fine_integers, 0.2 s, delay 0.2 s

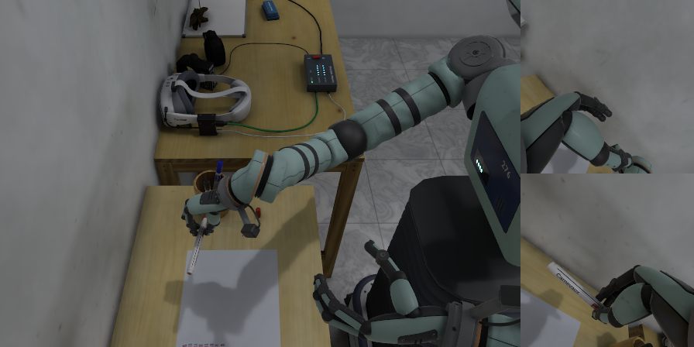R 660 47 169, 15 3 -99, 97 -18 14, 8, tips 13 28 105, 20 47 106, 5 48 105. L 442 257 413, 51 -86 4, -83 -48 28, 59, tips 13 -3 105, 20 -73 106, 5 -76 105. Camera 540 479 843, 0 -65 -76, -100 0 -1
65997,4698,16920,23512,19627,2100,755,1259,2767,10502,2039,4735,10648,485,4830,10525,44198,25660,41317,16010,-6353,14095,5891,1289,-278,10456,1978,-7280,10558,531,-7577,10528

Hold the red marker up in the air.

61419,4136,17108,21621,19379,4146,0,1436,3859,10203,1911,4000,10392,531,4554,10341,46787,21724,32961,15789,-6531,12091,3760,1333,-2077,10310,1930,-6200,10461,530,-6382,10436
